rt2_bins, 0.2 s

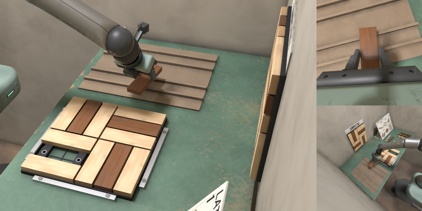R 625 163 76, 10 57 -81, 98 -17 0, 45. Camera 954 -769 765, -23 74 -64, 96 29 -1

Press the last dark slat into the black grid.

0 118 101 129 129 127 100 174
